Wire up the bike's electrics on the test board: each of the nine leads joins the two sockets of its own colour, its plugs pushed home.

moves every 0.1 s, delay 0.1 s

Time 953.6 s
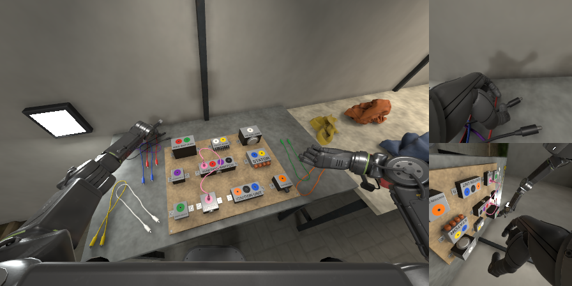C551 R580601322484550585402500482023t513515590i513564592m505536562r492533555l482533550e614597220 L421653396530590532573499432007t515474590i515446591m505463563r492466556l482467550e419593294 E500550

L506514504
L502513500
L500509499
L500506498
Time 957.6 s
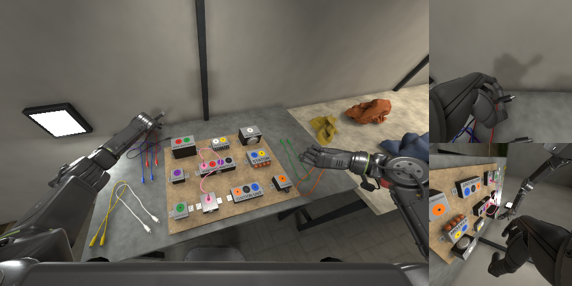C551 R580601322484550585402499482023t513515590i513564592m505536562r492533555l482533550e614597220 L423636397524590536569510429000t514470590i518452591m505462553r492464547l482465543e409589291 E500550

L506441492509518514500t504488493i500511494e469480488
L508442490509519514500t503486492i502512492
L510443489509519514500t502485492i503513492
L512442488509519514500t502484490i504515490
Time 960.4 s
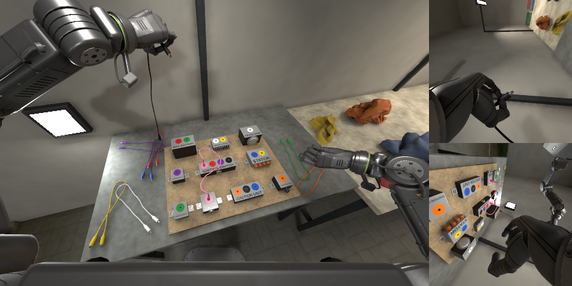C551 R580601322484550585402500482023t513515590i513564592m505536562r492533555l482533550e614597220 L469530360496554584412538471000t516470590i516452592m505462553r492464547l482465543e389542284 E500550

L525455466505513521500e513463505
L523453464505514521500
L519454464504513519500
L513456465503512517500
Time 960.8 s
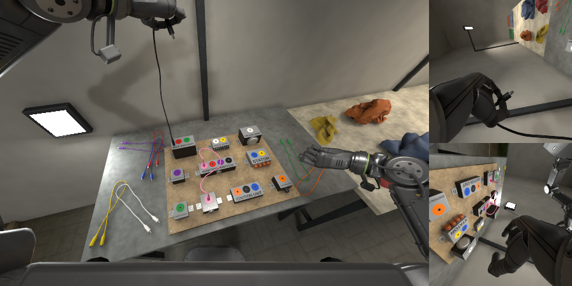C551 R580602322484550585402499482023t513515590i513564592m505536562r492533555l482533550e614597220 L476516349496548588402517487000t516470590i516452592m505462553r492464547l482465543e393531286 E500550

L507461469502510514500
L502467473501509512500
L498474479501507509500
L497481484501505506500
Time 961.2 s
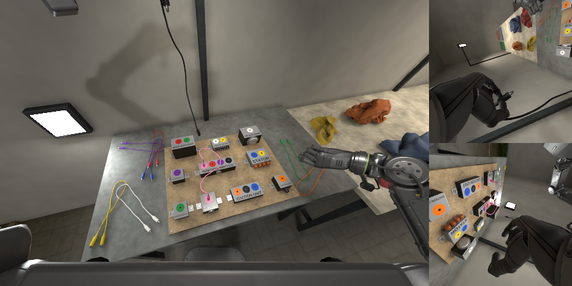C551 R580602322484550585402499482023t513515590i513564592m505536562r492533555l482533550e614597220 L478504340499546589400502497000t516470590i516452592m505462553r492464547l482465543e396523285 E500550

L497488490501503503500
hold
hold
hold
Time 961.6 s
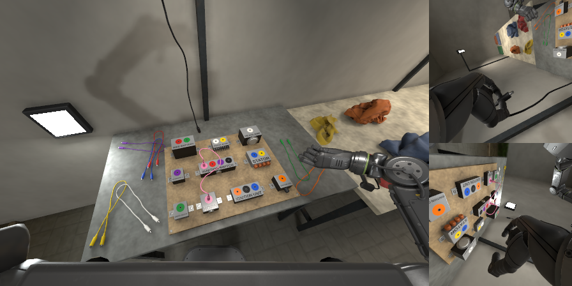C551 R580602322484550585402499482023t513515590i513564592m505536562r492533555l482533550e614597220 L478501338500545589400500500000t516470590i516452592m505462553r492464547l482465543e397522284 E500550

hold
hold
hold
L498500499
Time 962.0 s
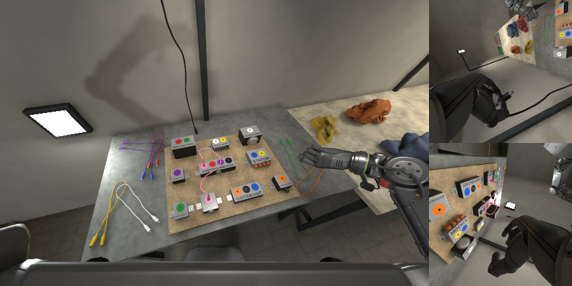C551 R580602322484550585402500482023t513515590i513564592m505536562r492533555l482533550e614597220 L478501338500545589400500500000t516470590i516452592m505462553r492464547l482465543e397522284 E500550

hold
hold
hold
hold
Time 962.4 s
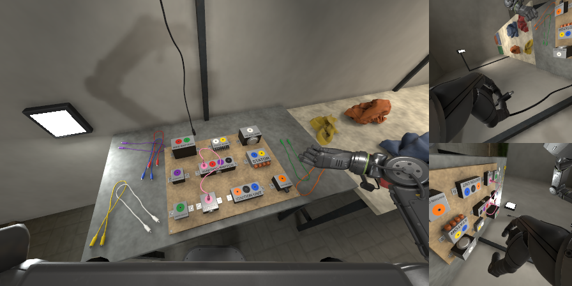C551 R580602322484550585402500482023t513515590i513564592m505536562r492533555l482533550e614597220 L478501338500545589400500500000t516470590i516452592m505462553r492464547l482465543e396522284 E500550

hold
hold
hold
hold
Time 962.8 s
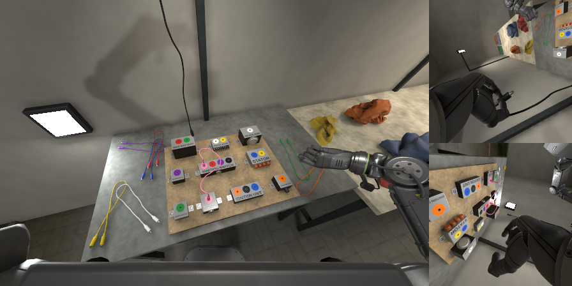C551 R580602322484550585402499482023t513515590i513564592m505536562r492533555l482533550e614597220 L478501338500545589400500500000t516470590i516452592m505462553r492464547l482465543e396522284 E500550

hold
hold
hold
Lt501485491i503516489
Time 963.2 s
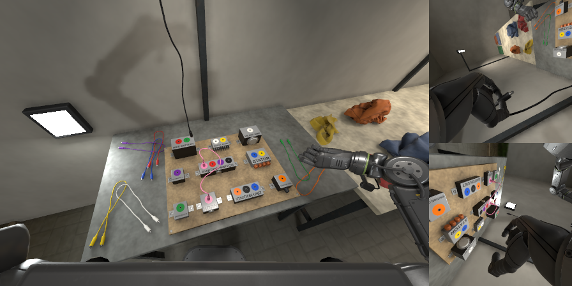C551 R580602322484550585402500482023t513515590i513564592m505536562r492533555l482533550e614597220 L478501338500545589400500500000t516470590i516452592m505462553r492464547l482465543e396522284 E500550

hold
hold
hold
hold
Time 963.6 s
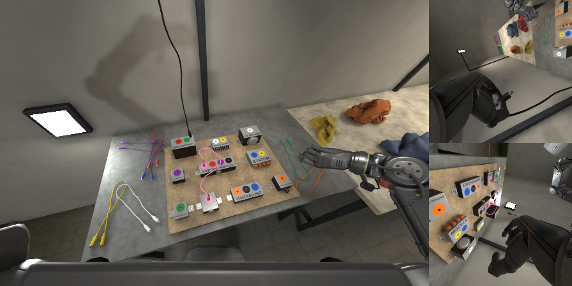C551 R580602322484550585402500482023t513515590i513564592m505536562r492533555l482533550e614597220 L478501338500545589400500500000t516470590i515452591m505462553r492464547l482465543e396522284 E500550

hold
hold
hold
hold
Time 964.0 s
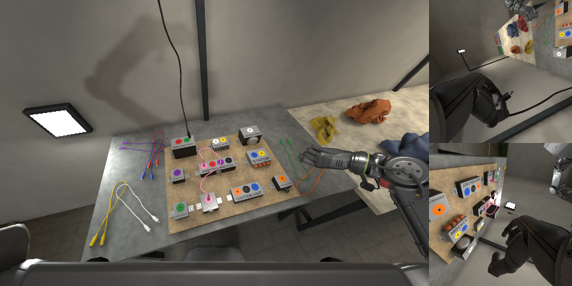C551 R580602322484550585402500482023t513515590i513564592m505536562r492533555l482533550e614597220 L478501338500545589400500500000t516470590i515452591m505462553r492464547l482465543e396522284 E500550

hold
hold
hold
hold
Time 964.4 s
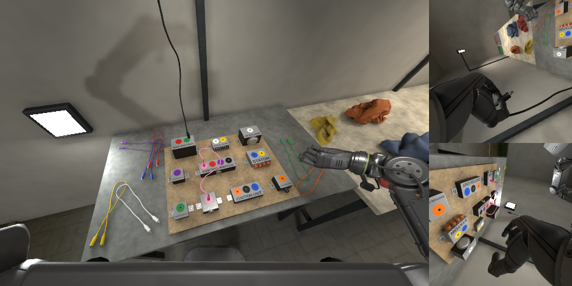C551 R580602322484550585402500482023t513515590i513564592m505536562r492533555l482533550e614597220 L478501338500545589400500500000t516470590i515452591m505462553r492464547l482465543e396522284 E500550

hold
hold
hold
hold
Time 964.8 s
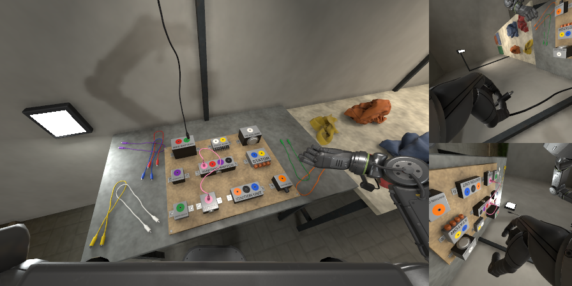C551 R580602322484550585402500482023t513515590i513564592m505536562r492533555l482533550e614597220 L478501338500545589400500500000t516470590i515452591m505462553r492464547l482465543e396522284 E500550

hold
Lt500485492
hold
hold
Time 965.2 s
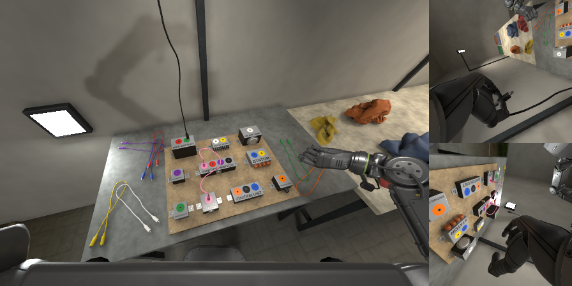C551 R580602322484550585402500482023t513515590i513564592m505536562r492533555l482533550e614597220 L478501338500545589400500500000t515470590i515452592m505462553r492464547l482465543e396522284 E500550

hold
hold
hold
hold
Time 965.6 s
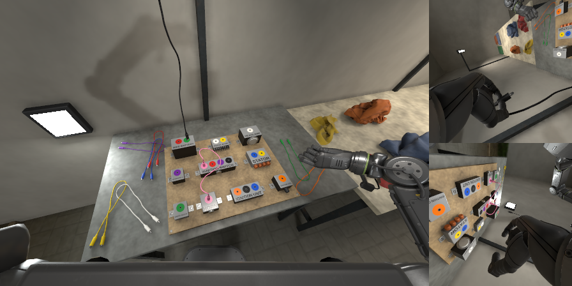C551 R580602322484550585402500482023t513515590i513564592m505536562r492533555l482533550e614597220 L478501338500545589400500500000t515470590i515452592m505462553r492464547l482465543e396522284 E500550

hold
hold
hold
hold
hold
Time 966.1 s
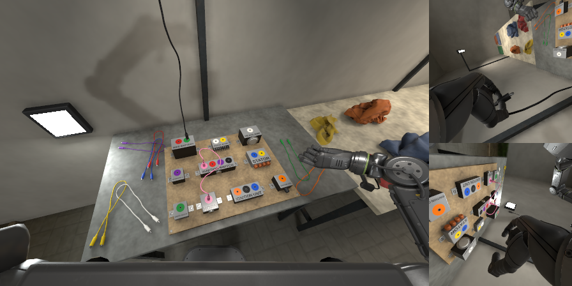C551 R580602322484550585402500482023t513515590i513564592m505536562r492533555l482533550e614597220 L478501338500545589400500500000t515470590i515452592m505462553r492464547l482465543e396522284 E500550

R493496500500497499500t501504500i501495499
R485493501500494499500t501510500
R472490503501490499500i501495500
R460489505501488500500t500503500i500495500
R448488507501486500500i500496500
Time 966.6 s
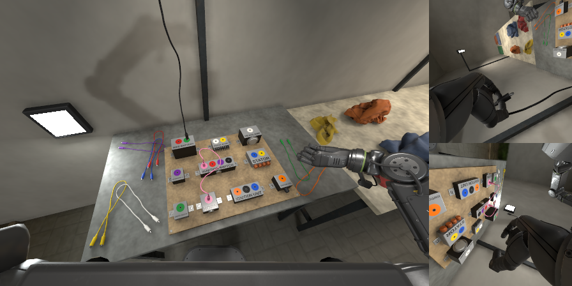C551 R574600323478550584403501475012t514523590i514559591m505536562r492533555l482533550e616595225 L478501338500545589400500500000t515470590i515452592m505462553r492464547l482465543e396522284 E500550

R440489508500485500500i500496500
R435490509500484500500t500501500e506492549
R433492509501484500500t500500499e497501554
R432493509501485500500t501506498i501494497m500500499r500501499l500500499e487511557
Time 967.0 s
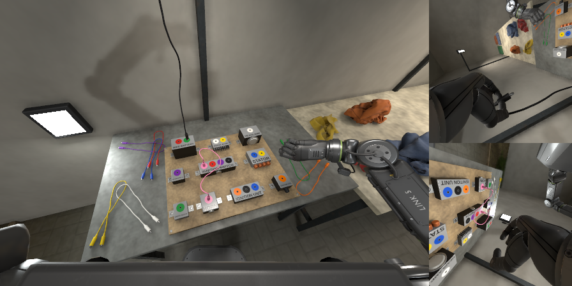C551 R555596327465550579409501459010t514523590i515554592m505536562r492533555l482533550e619592240 L478501338500545589400500500000t515470590i515452592m505462553r492464547l482465543e396522284 E500550

R431495509501485500500t500501500i500499500m500500501r500501500l500499500e477518558
R431496509501486500500t501506499i501494498m500500499r500500499l500500499e468521559
R430497510501485500500t500499501i499503501m500500501r500500501l501500501
R430499510501486500500
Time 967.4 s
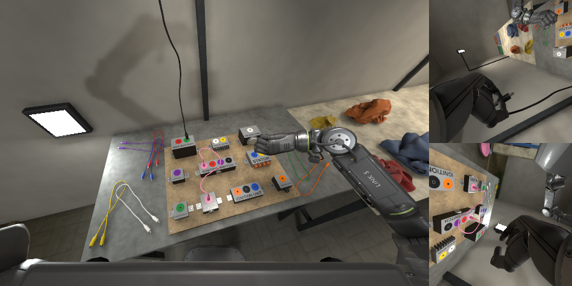C551 R532595330453549573416501445004t514527589i515550590m505536562r492534555l482533549e610598259 L478501338500545589400500500000t515470590i515452592m505462553r492464547l482465543e396522284 E500550

R430500511501485500500
R430502511500485500500i500502501
R431503512500485500500
R431505513501485500500
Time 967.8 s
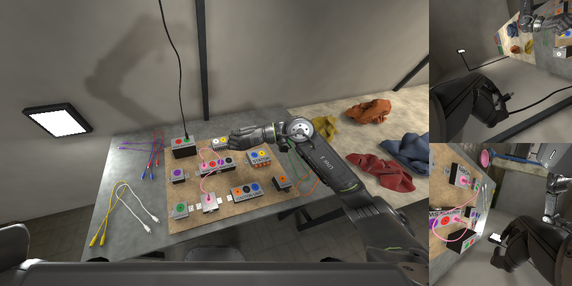C551 R510595334441549564427502432008t514525590i515554591m505536563r492534556l482533550e595602276 L478501338500545589400500500000t515470590i515452592m505462553r492464547l482465543e397522284 E500550

R433507514501485500500
R439508514501485500500
R447507514501487500500
R459505513501491501500
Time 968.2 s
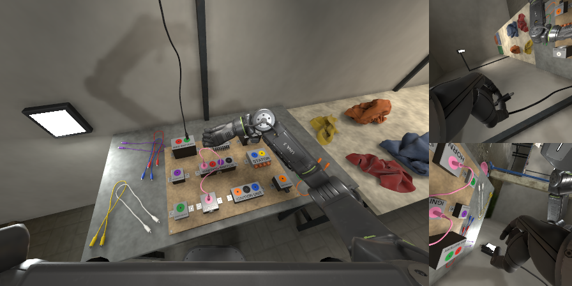C551 R488598339431549554439502421008t514525590i515554592m505536563r492534556l482533550e578602288 L478501338500545589400500500000t515470590i515452592m505462553r492464547l482465543e397522284 E500550

R471503511
R483501507500498500500
R492500503500499500500
hold
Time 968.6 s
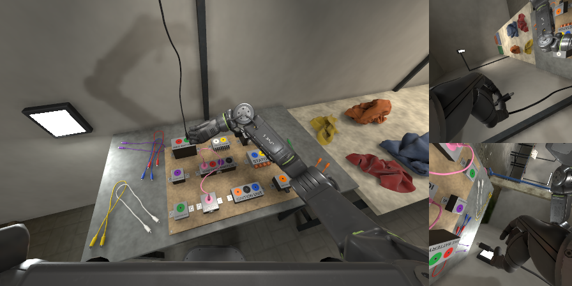C551 R479599342428549549444502417008t514525590i515554592m505536563r492534556l482533550e570601292 L478501337500545589400500500000t515470590i515452592m505462553r492464547l482465543e397522284 E500550

hold
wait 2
R501500499
R499505500
R496510502
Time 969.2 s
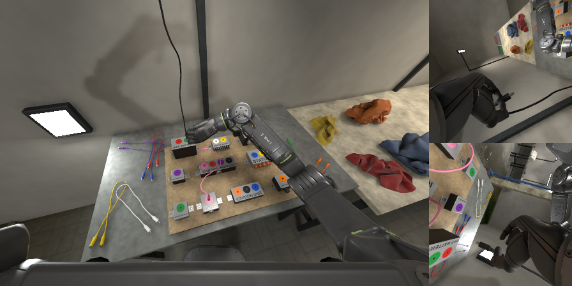C551 R478599342428548549445502417008t514525590i515554592m505536563r492534556l482533550e570601292 L478501338500545589400500500000t515470590i515452592m505462553r492464547l482465543e397522284 E500550

R492514505500500501500
R490515507
R487511509
R486507509
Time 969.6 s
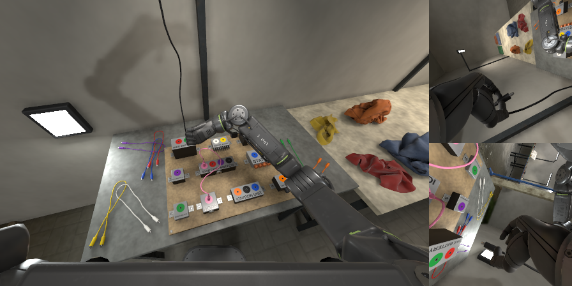C551 R475604344427548549445501417008t514525590i515554592m505536563r492534556l482533550e566602292 L478501338500545589400500500000t515470590i515452592m505462553r492464547l482465543e397522284 E500550

R487503508e489493508
R490501506e494491508
hold
hold
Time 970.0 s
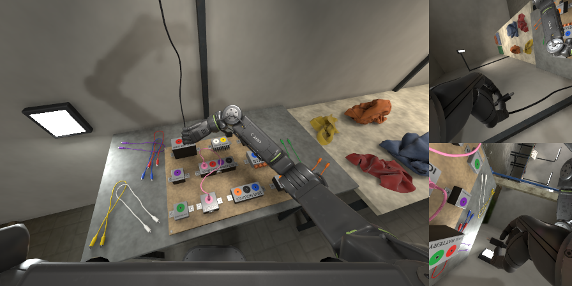C551 R471605347427548549445501417008t514525590i515554592m505536563r492534556l482533550e564599294 L478501337500545589400500500000t515470590i515452592m505462553r492464547l482465543e397522284 E500550

hold
R501499499
hold
hold
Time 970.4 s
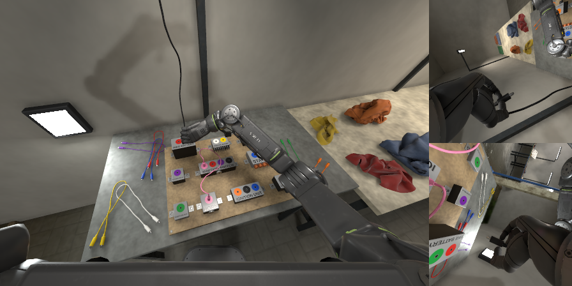C551 R471605348427548549445502417008t514525590i515554592m505536563r492534556l482533550e564599295 L478501337500545589400500500000t515470590i515452592m505462553r492464547l482465543e397522284 E500550

hold
hold
hold
hold
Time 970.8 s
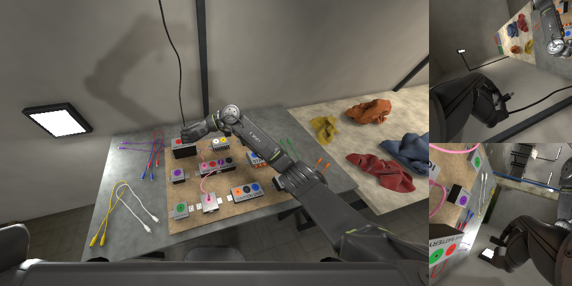C551 R471605348427548549445502417008t514525590i515554592m505536563r492534556l482533550e564599295 L478501337500545589400500500000t515470590i515452592m505462553r492464547l482465543e397522284 E500550

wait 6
Rt500501500i500498500 L500499499
Rt500505500i500495500 L499500499
hold
Ri500495500
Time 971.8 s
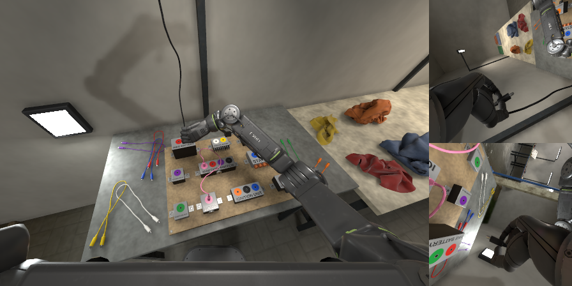C551 R471605348427548549445502417003t514528590i515551592m505536563r492534556l482533550e564599295 L477501338500545589400500500000t515470590i515452592m505462553r492464547l482465543e397522284 E500550

Rt500499500
Rt501502498i501494497m500500499r500500499l500500499
Rt501509495i502489493m500500497r500500497l500500498
R501498499t502515491i503486490 L500499499
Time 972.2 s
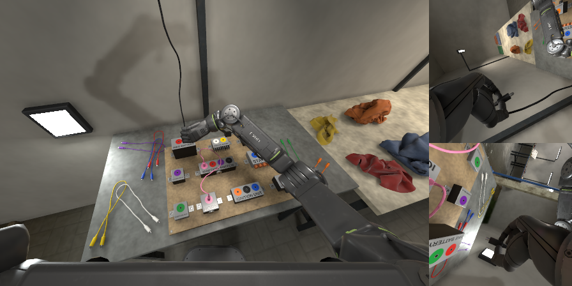C551 R471605348427548549445502417001t515528590i515548591m505536561r492534555l482533549e564599295 L477502338500545589400500500000t515470590i515452592m505462553r492464547l482465543e396522284 E500550

R501496499t502514492i503488492m500500497l500500498 L493501502
R501494499t502516492i503486492m500500497r500500498l501500498 L482504507
R500490499r500500498 L466509514e482516489
R500487499m500500497r500500498l501500498 L453513520e477522485
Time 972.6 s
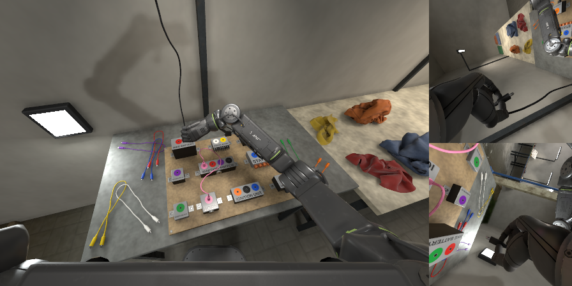C551 R471604348427548549445502417000t515529590i515548591m505536558r492534552l483533547e564599295 L472503340500545589400500500000t514470590i515452592m505462553r492464547l482465543e393525282 E500550

R500485499r500500498l500500498 L449514522e477523484
R500486498 L454512520
R501490498m500500498r500500498l500500498 L469508513
hold
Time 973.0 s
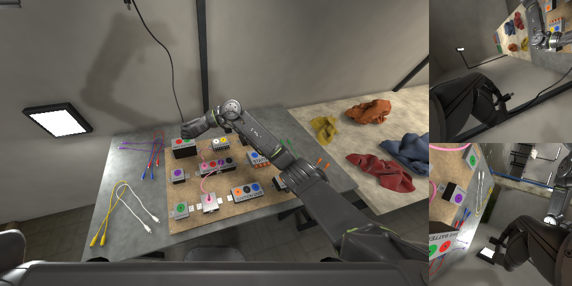C551 R471600348427548549445502417000t515529590i515548591m506536555r492534550l482533545e564597296 L457507347500545589400500500000t514470590i515452592m505462553r492464547l482465543e387532277 E500550

hold
Rm500501498r500501498l500501499
R501499499
hold
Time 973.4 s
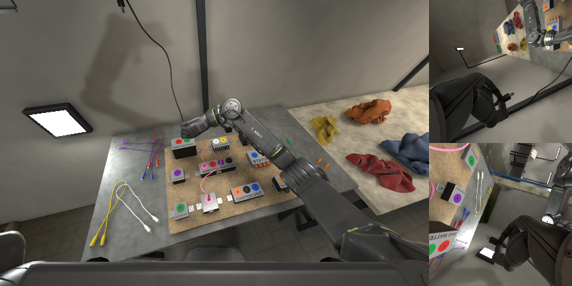C551 R471599348427548549445502417001t515529590i515548591m506537553r492534548l482534543e564597296 L455508348500545589400500500000t514470590i515452592m505462553r492464547l482465543e386533277 E500550

hold
hold
L504499498
hold
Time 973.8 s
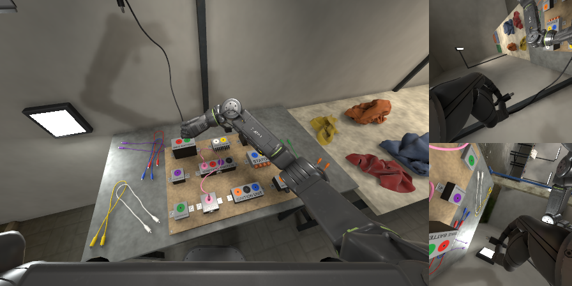C551 R471599348427548549445502417001t515529590i515548591m506537553r492535548l482534543e564597296 L456508348500545589400500500000t514470590i515452592m505462553r492464547l482465543e387533277 E500550

Rr499501499l500501499
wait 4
L502499499
hold
hold
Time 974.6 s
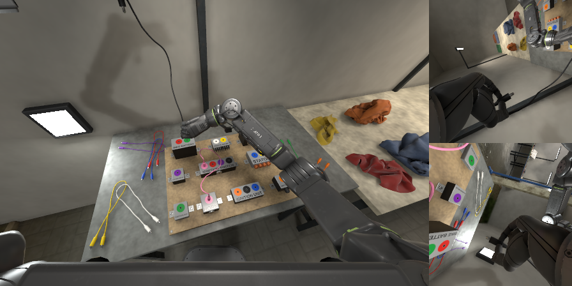C551 R471599348427548549445502417001t515529590i515548591m506537553r491535547l482535542e564597296 L456508348500545589400500500000t514470590i515452592m505462553r492464547l482465543e387532277 E500550

hold
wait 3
B500500503
B500501515
Lt502485492i504516488 B500501533
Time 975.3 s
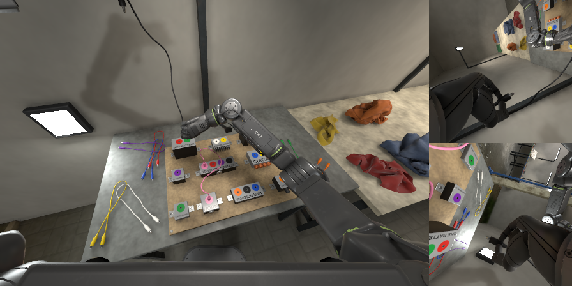C551 R471599348427548549445501417001t515529590i515548591m506537553r491535547l482535542e564597296 L456508348500545589400500500000t514470590i515452592m505462553r492464547l482465543e386532277 E500550

B499502549
B499502559
B499503560
B500502553
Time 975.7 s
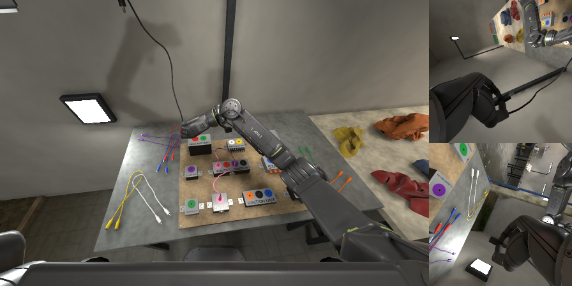C551 R471599348427548549445502417001t515529590i515548591m506537553r491535547l482535542e564597296 L456507348500545589400500500000t515470590i515452592m505462553r492464547l482465543e387532277 E500550

B500502539
L504499500500500501500 B500501521
hold
hold
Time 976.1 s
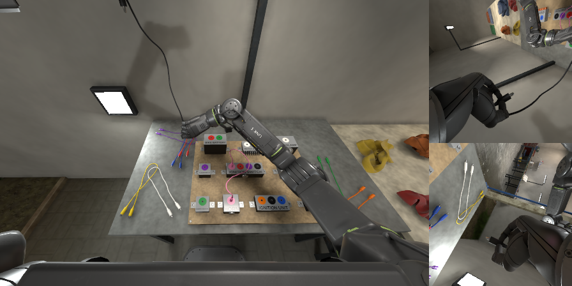C551 R471599348427548549445502417001t515529590i515548591m506537553r491535547l482535542e565597296 L456507348500545589400500500000t515470590i515452592m505462553r492464547l482465543e388532278 E500550

L502499498
hold
hold
hold
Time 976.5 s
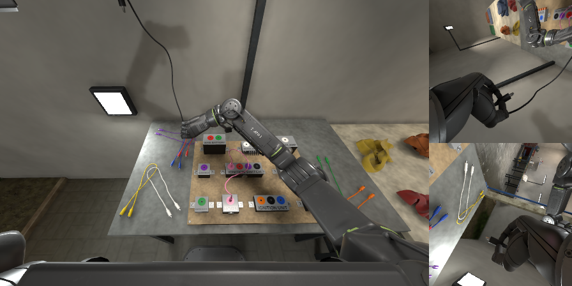C551 R471599348427548549445502417001t515529590i515548591m506537553r491535547l482535542e564597296 L456507348500545589400499500000t515470590i515452592m505462553r492464547l482465543e387532277 E500550

hold
hold
hold
hold
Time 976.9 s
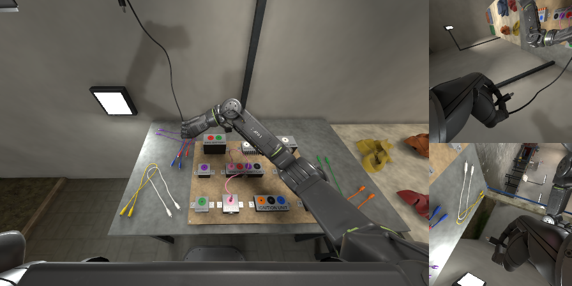C551 R471599348427548549445502417001t515529590i515548591m506537553r491535547l482535542e564597296 L456507348500545589400499500000t515470590i515452592m505462553r492464547l482465543e387532277 E500550

hold
hold
hold
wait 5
R506493498500501500500 L492499501
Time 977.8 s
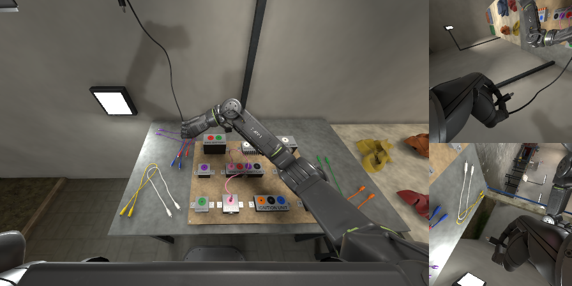C551 R471599348427548549445502417001t515529590i515548591m506537553r491535547l482535542e564597296 L456507348500545589400499500000t515470590i515452592m505462553r492464547l482465543e387532277 E500550

R512488497500503501500 L482500503
R521484495500506501500 L469503506
R530484494500507501500 L461509508
R539485492501508501500 L462526506500501500500
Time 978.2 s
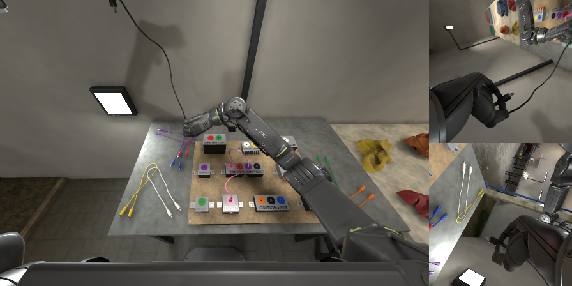C551 R476595347430548553440501420001t515529590i515548591m506537553r491535547l482535542e570597295 L448509350500545589400499500000t515470590i515452592m505462553r492464547l482465543e384535274 E500550

R547488492501509502500 L472543502
R553493491500510502500 L490557496500502500500
R557498490500510502500 L507563491e484522473
R559502490500510502500 L520565487500502501500
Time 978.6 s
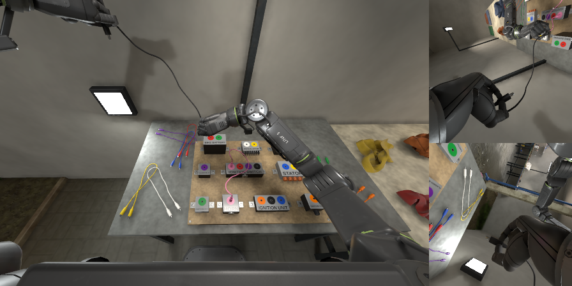C551 R493592345435546561432500427001t515529590i515548591m506537553r491535547l482535542e584598288 L442525350501545589400500502000t515470590i515452592m505462553r492464547l482465543e378544266 E500550

R559506490501509501500 L527565485500502501500
R559511490501509501500 L530564484
R557516491501509501500 L532564484500502500500
R556521491500509501500 L533563484
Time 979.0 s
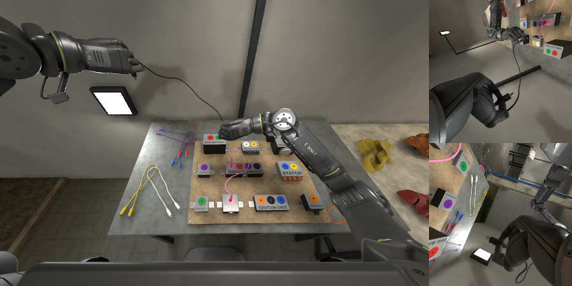C551 R512595342441544568424500435001t515529590i515548591m506537553r491535547l482535542e598599276 L450546346502544590400499503000t515470590i515452592m505462553r492464547l482465543e375549261 E500550

R554524491500509501500e529502456 L533563484500502500500
R552529491500508501500 L533562484499502500500
R549533492501508501500 L532563484499503500500
R545538493501508501500 L531564485
